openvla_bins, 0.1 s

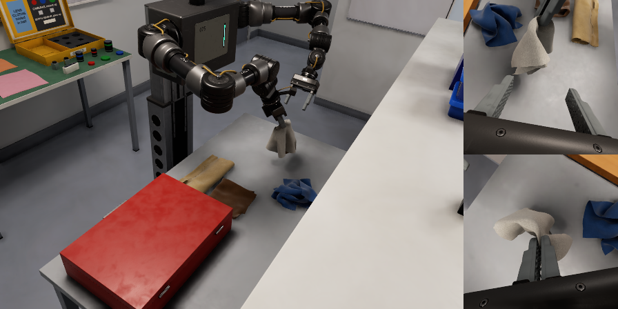R 201 -120 1412, 40 65 65, 26 60 -76, 4. L 270 -213 1506, -42 91 -1, -83 -38 41, 74. Base. Camera 941, 7 -80 -60

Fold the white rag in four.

128 127 128 127 135 136 3 127 128 127 128 128 128 164 128 128 128
